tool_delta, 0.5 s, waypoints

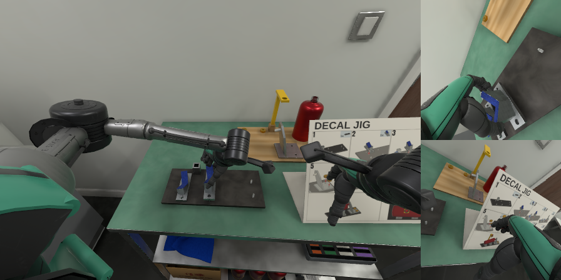R 254 340 206, 0 100 0, 49 0 87, 96, tips 15 -12 123, 21 106 124, 4 106 125, -13 107 122, -28 104 102. L -22 434 349, -46 88 -10, -8 -15 -99, 67, tips 15 -6 124, 24 -89 125, 7 -88 125, -10 -42 56, -22 -42 51. Base. Head 30 34. Camera 516, -3 63 77, 100 5 0

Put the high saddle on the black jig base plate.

R500500500t500500500 L503499505500500500485t502467495i499518499m500517497r500501501l501501501
